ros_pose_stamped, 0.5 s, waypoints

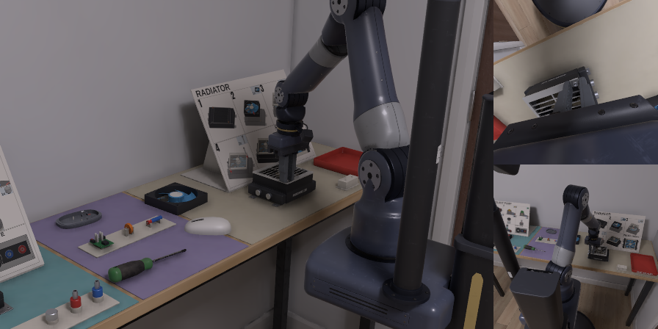R 413 -149 79, -1 0 -100, 15 99 0, 16. Base. Camera -452 1210 692, 56 -76 -34, -80 -60 3
pose: {position: {x: 0.4130, y: -0.1491, z: 0.0794}, orientation: {x: -0.074, y: -0.997, z: -0.002, w: 0.004}}
gripper: {position: 0.0160}
base: {forward: 0.0000, left: 0.0000, turn_left: 0.000}

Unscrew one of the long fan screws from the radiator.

pose: {position: {x: 0.4126, y: -0.1487, z: 0.0790}, orientation: {x: -0.074, y: -0.997, z: -0.002, w: 0.004}}
gripper: {position: 0.0000}
base: {forward: -0.0001, left: 0.0001, turn_left: 0.000}
